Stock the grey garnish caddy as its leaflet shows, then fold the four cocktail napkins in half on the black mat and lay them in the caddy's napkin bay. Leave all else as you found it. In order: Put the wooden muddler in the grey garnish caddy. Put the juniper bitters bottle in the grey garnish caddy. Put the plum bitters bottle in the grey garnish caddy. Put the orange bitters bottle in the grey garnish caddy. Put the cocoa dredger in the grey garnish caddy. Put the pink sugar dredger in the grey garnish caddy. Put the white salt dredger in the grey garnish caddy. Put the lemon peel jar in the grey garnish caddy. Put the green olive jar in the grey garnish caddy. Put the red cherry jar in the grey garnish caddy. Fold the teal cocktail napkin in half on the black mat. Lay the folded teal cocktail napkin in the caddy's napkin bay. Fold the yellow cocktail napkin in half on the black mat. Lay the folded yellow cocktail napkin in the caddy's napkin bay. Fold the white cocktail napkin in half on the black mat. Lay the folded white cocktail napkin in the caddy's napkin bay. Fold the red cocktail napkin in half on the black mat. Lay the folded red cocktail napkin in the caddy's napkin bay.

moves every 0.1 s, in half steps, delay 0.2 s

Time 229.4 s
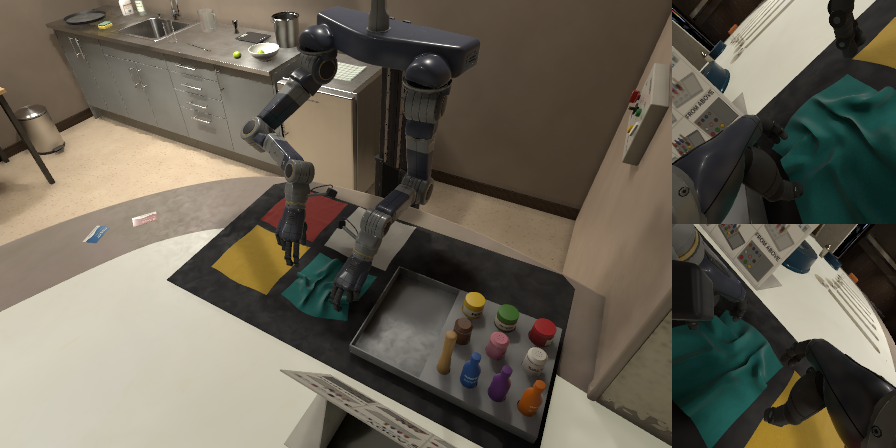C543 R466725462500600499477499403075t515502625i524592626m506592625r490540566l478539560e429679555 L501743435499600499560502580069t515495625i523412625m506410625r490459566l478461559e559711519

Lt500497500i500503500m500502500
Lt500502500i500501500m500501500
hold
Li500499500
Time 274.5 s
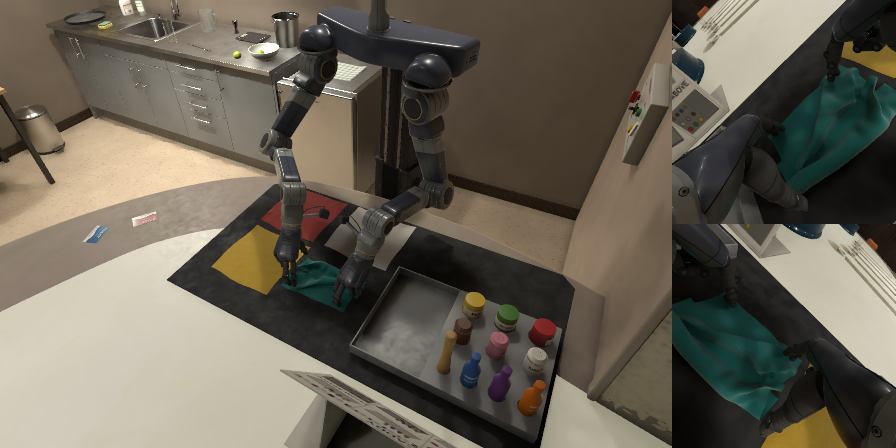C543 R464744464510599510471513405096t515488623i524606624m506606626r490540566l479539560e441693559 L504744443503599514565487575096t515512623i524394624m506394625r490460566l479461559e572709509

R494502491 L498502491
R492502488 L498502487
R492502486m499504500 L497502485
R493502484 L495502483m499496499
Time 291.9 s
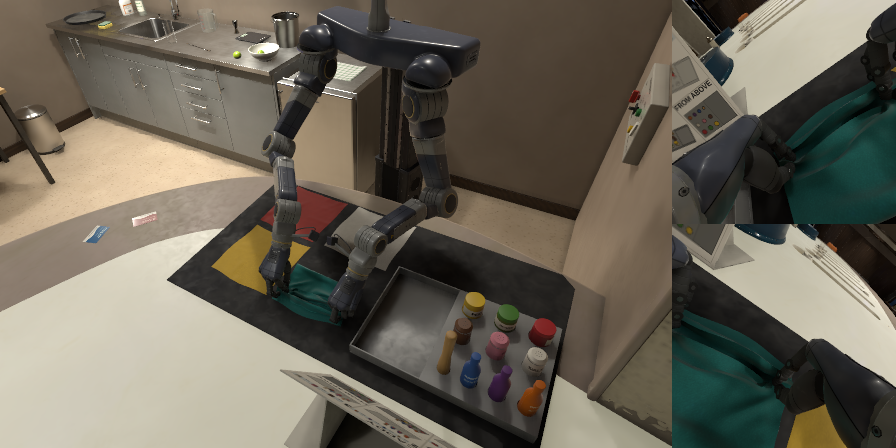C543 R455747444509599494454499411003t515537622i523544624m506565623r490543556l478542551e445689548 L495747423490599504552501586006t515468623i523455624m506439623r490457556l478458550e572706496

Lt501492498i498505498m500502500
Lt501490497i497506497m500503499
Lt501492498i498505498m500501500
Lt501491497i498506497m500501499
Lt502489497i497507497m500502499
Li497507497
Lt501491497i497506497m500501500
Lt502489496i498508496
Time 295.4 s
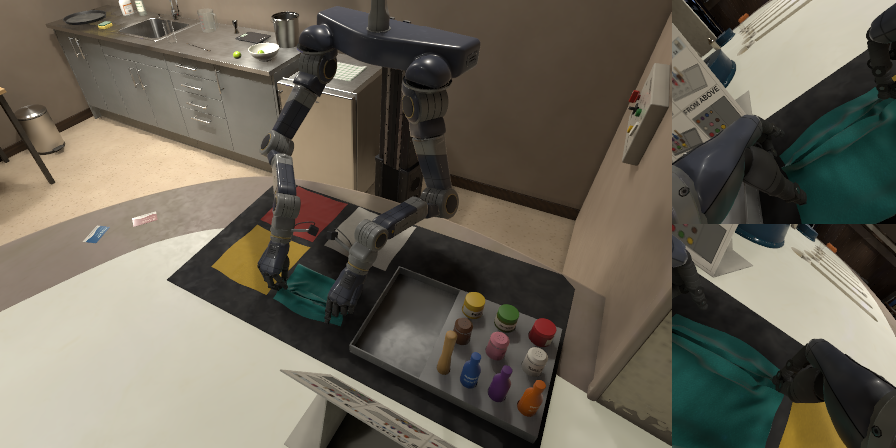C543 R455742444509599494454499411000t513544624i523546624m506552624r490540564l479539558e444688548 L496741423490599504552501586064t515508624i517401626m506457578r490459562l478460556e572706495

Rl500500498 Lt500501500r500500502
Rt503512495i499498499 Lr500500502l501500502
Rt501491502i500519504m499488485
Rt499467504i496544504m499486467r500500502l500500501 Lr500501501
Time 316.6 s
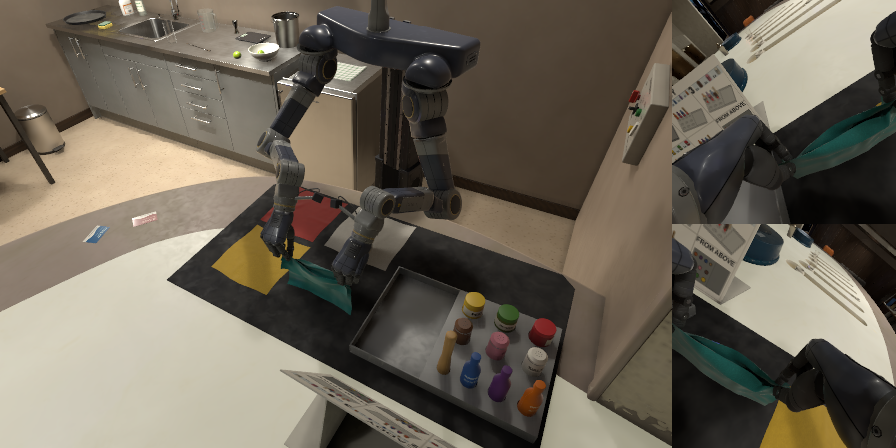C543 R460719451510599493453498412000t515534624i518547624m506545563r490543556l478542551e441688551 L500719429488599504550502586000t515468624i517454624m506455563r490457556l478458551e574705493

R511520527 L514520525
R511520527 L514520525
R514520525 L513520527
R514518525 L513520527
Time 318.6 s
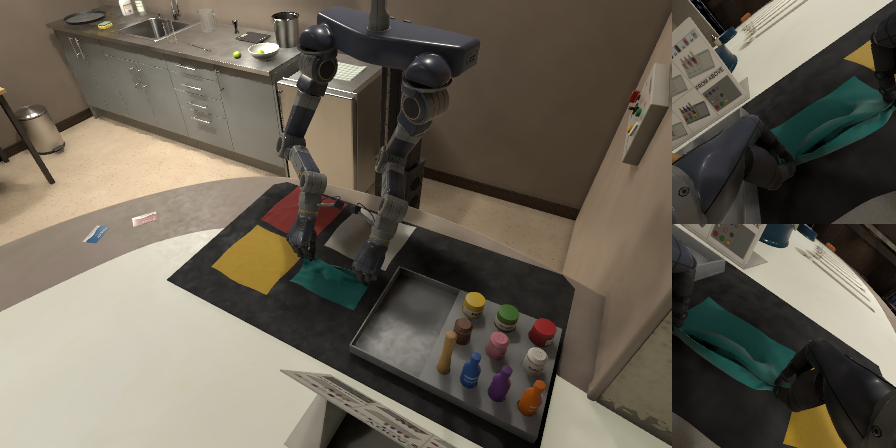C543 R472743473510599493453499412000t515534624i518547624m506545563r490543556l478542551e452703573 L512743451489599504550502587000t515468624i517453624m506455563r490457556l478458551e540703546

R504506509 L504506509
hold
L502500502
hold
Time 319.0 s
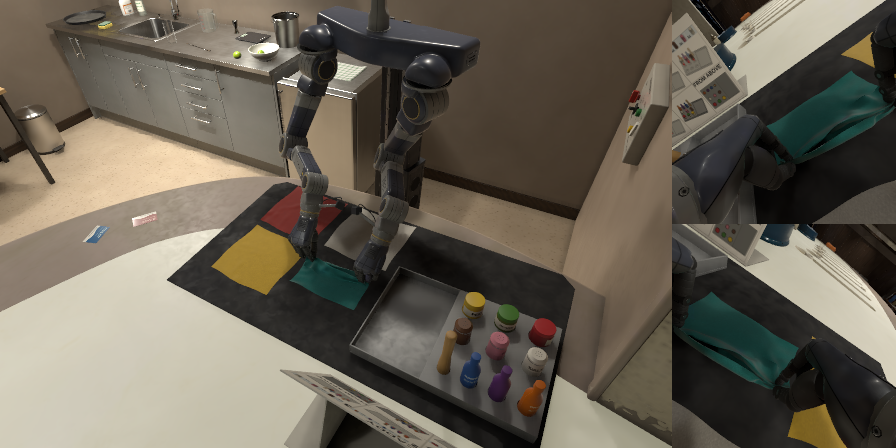C543 R473745474510599493453499412000t515534624i518547624m506545563r490543556l478542551e453705575 L512745453489599504550502586000t516468624i517453624m506455563r490457556l478458551e538702548

hold
hold
hold
R502500500
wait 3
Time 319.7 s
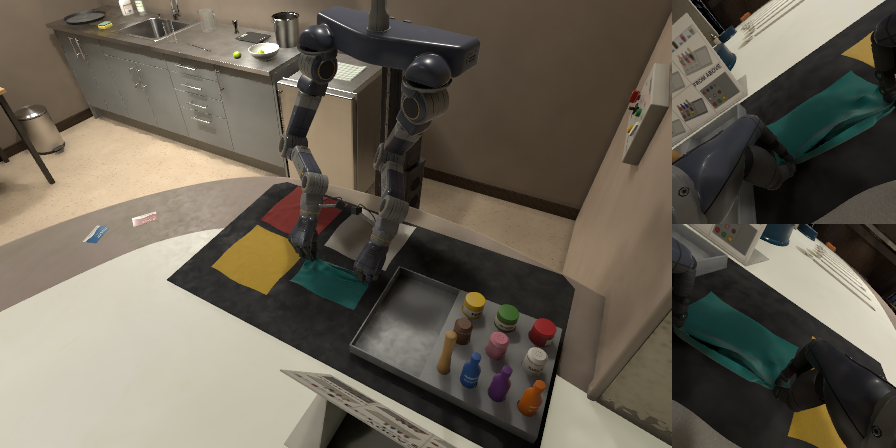C543 R473745474510599493453499412000t515534624i518547624m506545563r490543556l478542551e453705575 L512745452489599504550502586000t516468624i517453624m506455563r490457556l478458551e538702548

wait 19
R502502502 L502500502
L502502502
R502502502
hold
R502502502 L502500500
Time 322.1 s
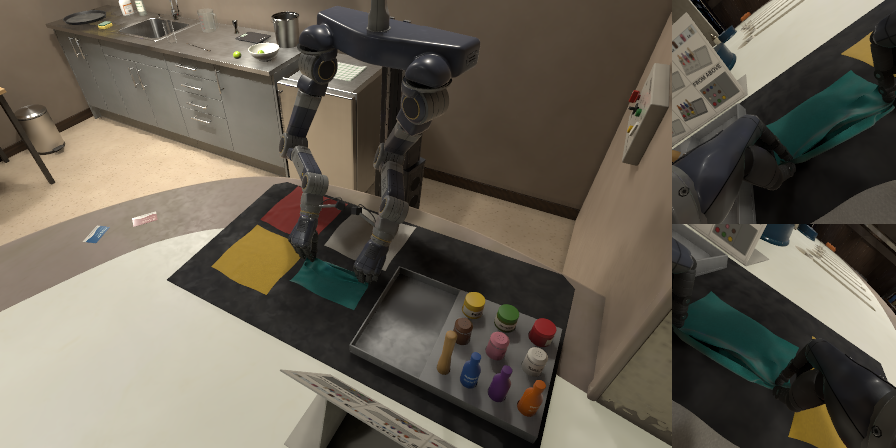C543 R473745474510599493453499412000t515534624i518547624m506545563r490543556l478542551e453705575 L512745453489599504550502586000t515468624i517453624m506455563r490457556l478458551e538702548

L502502500
R502504502
hold
hold
hold
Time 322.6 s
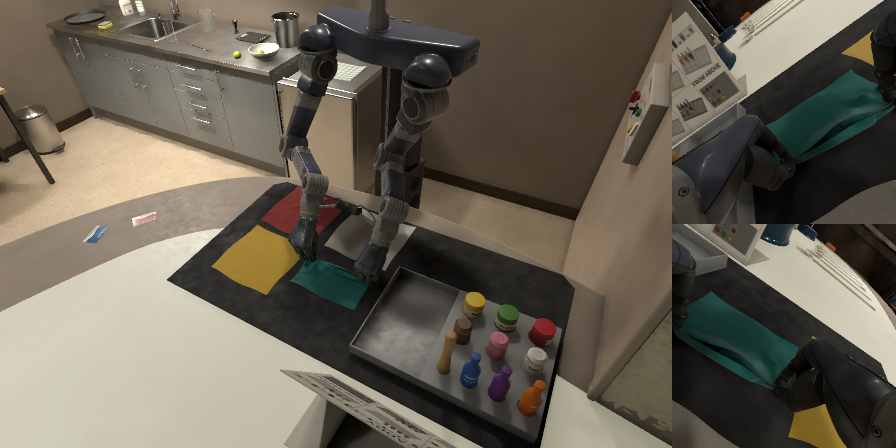C543 R473745474510599493453498412000t515534624i518547624m506545563r490543556l478542551e453705575 L512745452489599504550502586000t515468624i517453624m506455563r490457556l478458551e538702548

R502500500
hold
hold
hold
Rt502520493i503483492m500500501r500499501l500500501 L500500500t501480493i503517491m500500501r499500501l500500501
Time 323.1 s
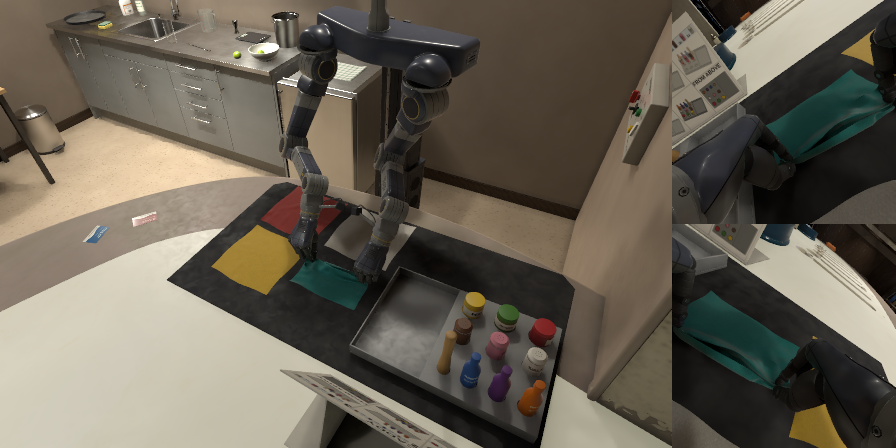C543 R473746474510599493453499412000t515534624i518547624m506545563r490543556l478542551e453705575 L512745452489599504550502586000t515468624i517453624m506455563r490457556l478458551e538702548

R500500498t501508497i500498498m500499505r500498503l501498502 L500500498t501491497i501501498m500501505r500501502l501501503
R499500496t500494499i498517501m500501507r500499505l501498504 L499500496t500504499i498481502m500500506r500501505l501502507
R497500495t500489500i498522501m500499509r500499505l501498507 L499500496t499510500i497478501m500502508r500502505l500501505
R497498495t500487501i498522501m500499507 L497500495t499512501i497479500m500500507l500501502
R497498495t500493501i499510500r500500502 L497500495t500507501i499491500m500500505r500500502l500500502
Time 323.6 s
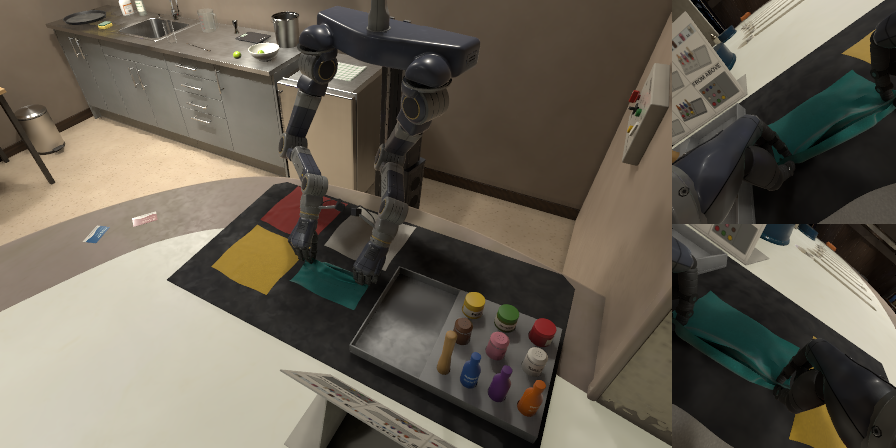C543 R473746473510599493453499412002t515533623i516555625m506545569r490542560l479540554e453704574 L512746452489599504550502587003t516467623i517443625m506456568r490458560l479460556e539702547

R499498496t500498500r500500502l500500502 L499500496i500498500r500500502
R499498496i500499500r500500502 L499498496r500500502
R497500495r500500502 L496500497r500500502l500500501
R497502495 L496502497t500499500r500500502
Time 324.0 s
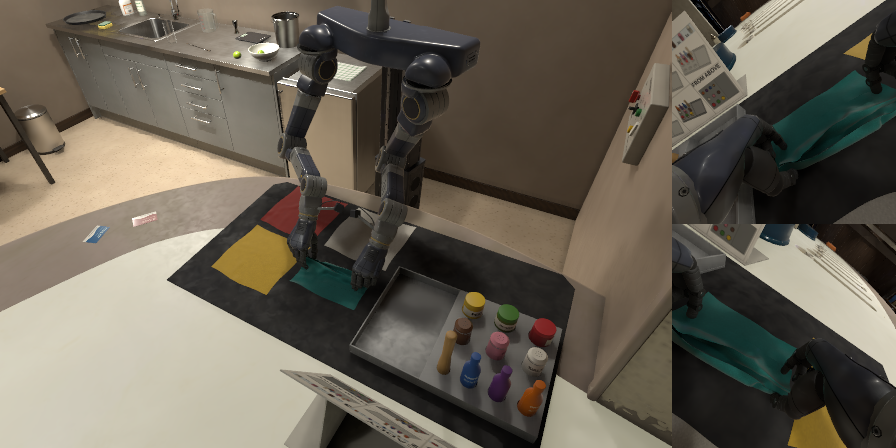C543 R472746472510599493453499412019t515523624i515570625m506543574r490541563l479539559e452704573 L511746450489599504550502587019t515477624i515429625m506457574r490459563l478460558e540703546

R498504498r500499501 L498502498
R500504500r500499501 Lr500501501
Lt500495499i500505499m500500499r500501500l501500500
R502504502t500501500 Lt501491498i501509498m500500497r500500497l501500497
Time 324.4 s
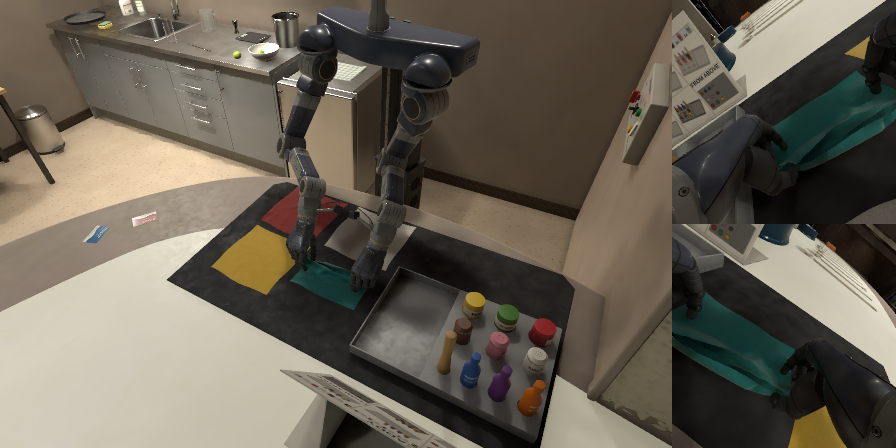C543 R471746471510599493453499412018t515523624i515569625m506543574r490541565l479539560e452703572 L511746449489599504550502586018t515476624i515430625m506457574r490459565l478460559e540704545

Lt500492499
Lt499504501i499496501m500500502r500500502l500500501
Ri499501500 Lm500500502r500500502l500501502
Lm500500502r500500502l500500502
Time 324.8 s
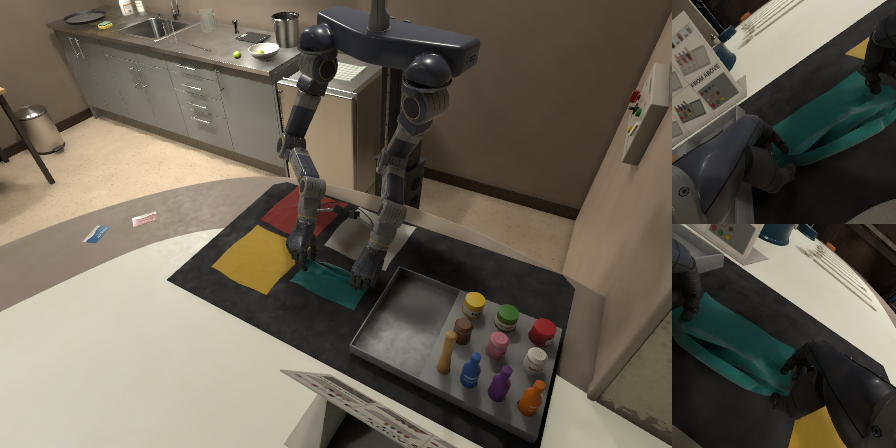C543 R471746471510599493453498412018t515523624i515569625m506543574r490540566l479539560e452703572 L511746449489599504550502586009t516470623i516436624m506457572r490460564l479460557e540704545

Lr500500501l500500501
hold
Ri500501501
hold
R500502502504500499500t501501501 L500500500504500499500
R500502500509500496500t501501500 L500502498509500496500
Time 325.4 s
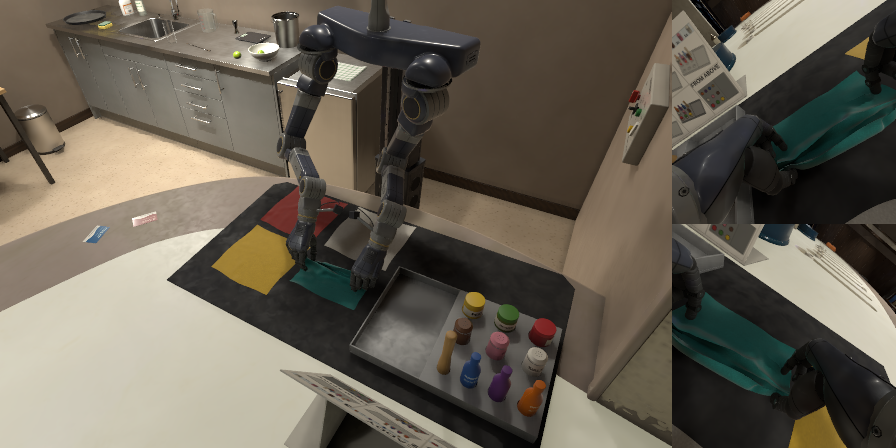C543 R472746471510599493453498412018t515523624i515569625m506543574r490540566l479539560e452703572 L511746449489599504550502586017t515476624i515431625m506457574r490460566l478461559e540704545

R500502500511500494500 L500502498509500494500
R500504500511500494500 L500502500509500496500
Rt500499500i500502500 L502504500507500497500
L502504502i500498501
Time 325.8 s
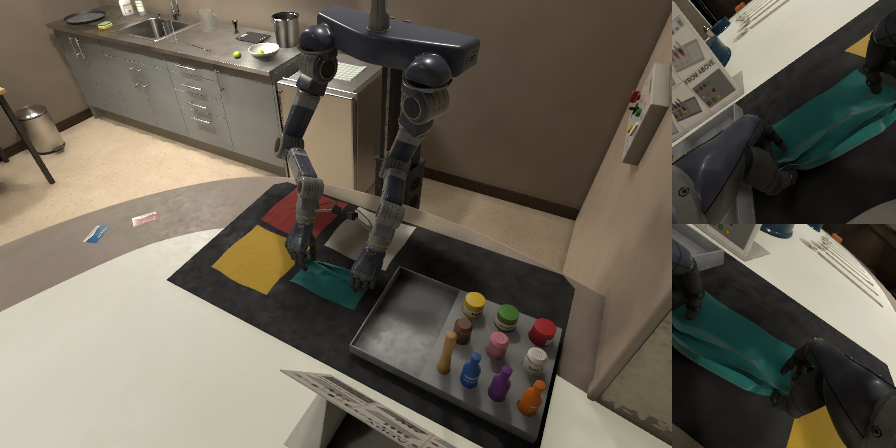C543 R471746471513599498453505412017t516524624i515569626m506543574r490540566l479539560e450702570 L511746449492599510550496586017t515476624i515431625m506457574r490460566l478461559e543706541

R501504504
hold
R502504502i499502500 L502504502
Li499498500
hold
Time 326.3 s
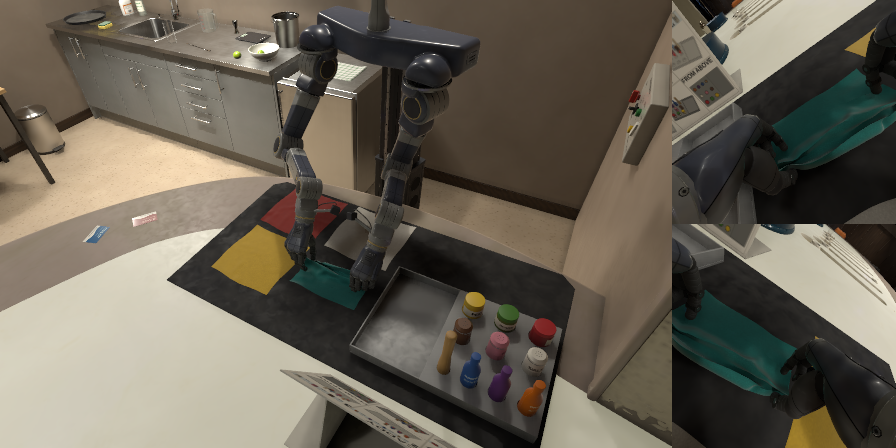C543 R471746471514599500453506412018t515524624i515570625m506543574r490540566l479539560e450701568 L511746449493599511550494586017t515476624i515431626m506457574r490460566l478461559e544706539

hold
R500506502t500491500i500512500 L500504500t500508500i499489500
R500506500t500485500i500520499 L498502498t500515500i499479500
R499504496i500523499 L499502496i500477499
R495504493t500493500i500520499 L499504494i500481499
R495506493i500513499 L497504493
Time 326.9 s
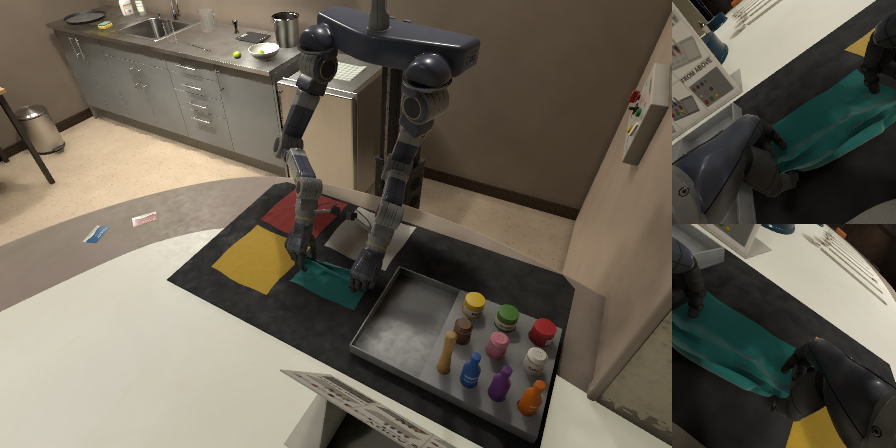C543 R472746471514599500453506412033t515513625i515580625m506543574r490540566l479539560e450701568 L510746449493599511550494586033t514486625i515419625m506457574r490460566l478461559e545707538

R497506495i500507500 L495504493
R497504495i500504500 L495504495i500498500
R495504495i500502501 L497504495t500495500i500504501
R495506495i500500501 L497502495t501489500i501512501m500500498r500500498l501500498
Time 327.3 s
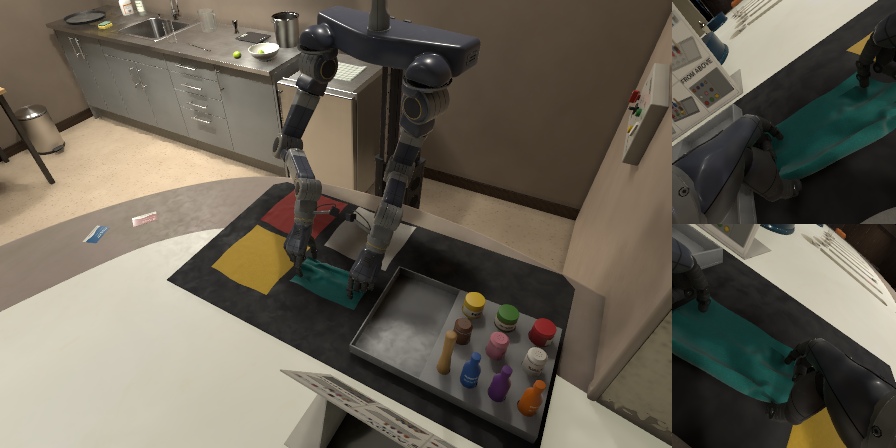C543 R471746469514599500453506412044t515509625i515592624m506543574r490540566l479539560e449701567 L510746447493599511550494586044t515491624i515408625m506457574r490460566l478461559e546708537

R497506495t500506500i500492501m500500499l500500499 L497504495t501483498i501517500m500500497r500500497
R498508498t501515499i501483500m500500497r500500498l500500498 L498504498t501485498i501518499m500500497r500500497l501500497
Rt501523497i502475498r500500497l501500497 L500504500i501513499m500500497r500500497
R501506504m500500497r500500497 Lt500496500m500500497r500500497l500500498
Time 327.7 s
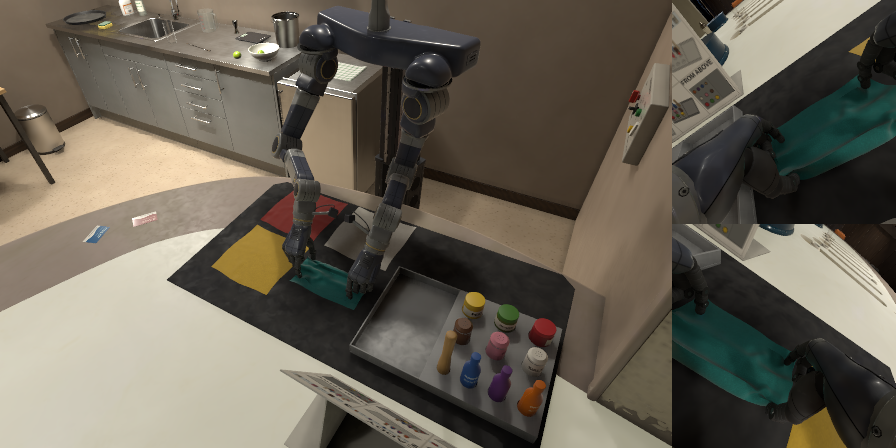C543 R470746468514599499453506412041t515510625i515588625m506543574r490540566l479539560e449700566 L509746446493599511550494586029t515481624i515416625m506457572r490460564l479461558e548708535

Ri501485498m500500497r500500497l501501497 Li500502500m500500497r500500497l500500498
Rt500503500m500500497r500500497 Lt500500501m500500497r500500497l500500498
Rt499499501i499500500m500500497r500500497l500500498 Lt500501501m500499498r500499498l500499499
Ri499502501m500500497r500500497l500500498 Li500500501m500499500r500499500
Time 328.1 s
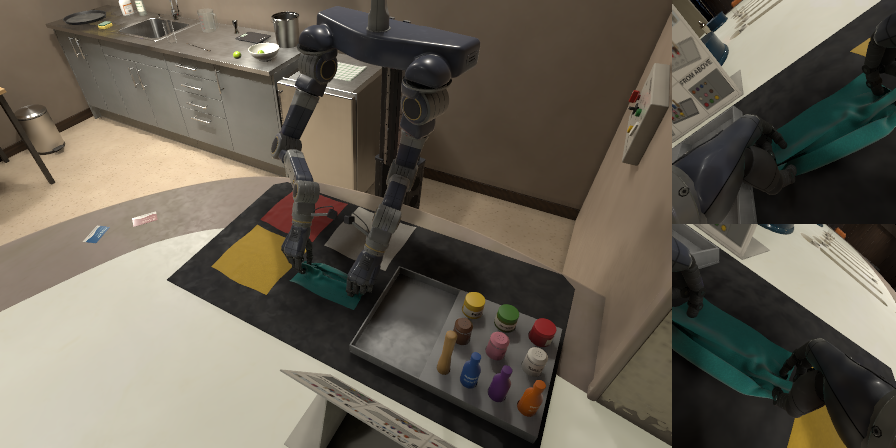C543 R469746467514599500453506412007t516532622i517565624m506543570r490540562l479539556e449700565 L509746445493599511550494586015t516472623i516427625m506457568r490460561l479461555e548708534

Rt499498501r500501498l500501498 Li499500500m500500502r500499502l500500501
Ri499502501m500501499r499501500l500501500 Lm500500503r500500503l500500502
Rm500500501r499501502l500500501 Lm500500503l500501502
Rt500499501m500500503l500500502 Lm500500503r500500502l500500502
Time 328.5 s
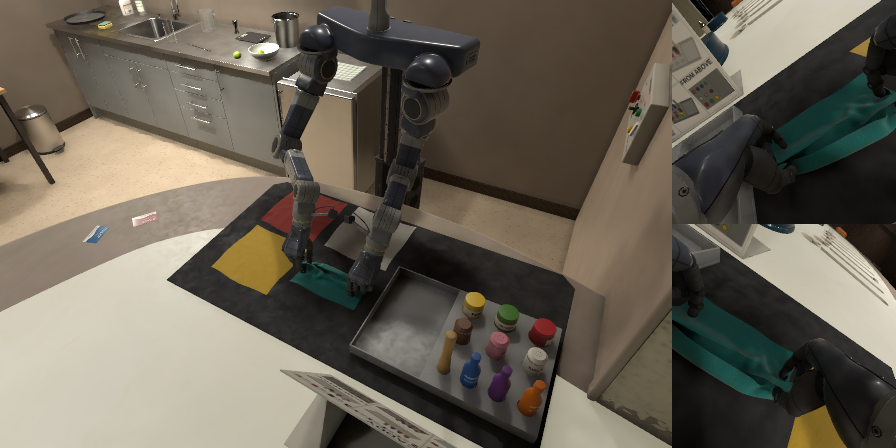C543 R470746467514599500453507412008t515531623i516564624m506543566r490541558l479540553e449700565 L509746446493599511550494586016t516473624i515427625m506456568r490459561l479460555e548708534

Rt500498501i499503501m500500502r500500502 Lt500501500
R501494504502502498500t500489503i499512503m500500502r500500502l500500502 Lr500500502l501500502
R503488505504502499500t500471502i499525503m500500504r500500502 Lm500500501
R503484505504500499500t500463499i500536499m500500505r500500502l500500502
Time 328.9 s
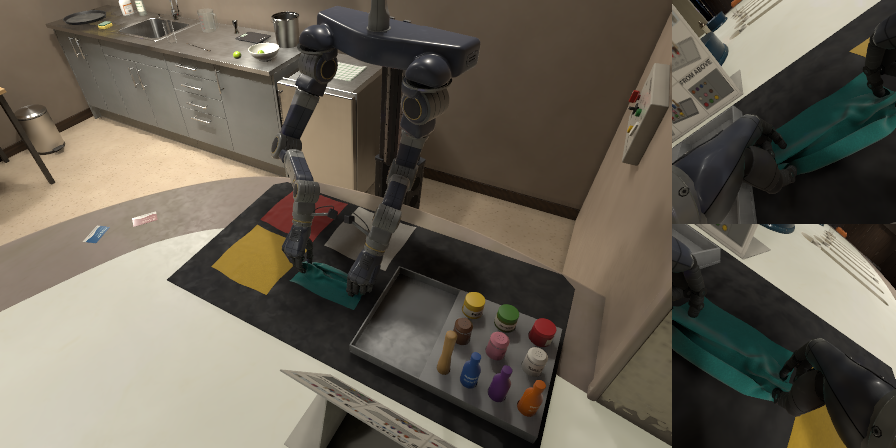C543 R470746467515599500453507412010t515530624i516565624m507544568r490541561l478540555e449700565 L509746446493599511550494586016t516473624i515427625m506456571r490459563l478460557e548708534

R503482505t500470497i500531496m500500504r500500502 Lm500500501
R505482505503500496500i500517496r500500502l500500502
R504484509505500497500i500505498r500500502 Li500499501m500500501
R506488509504500499500
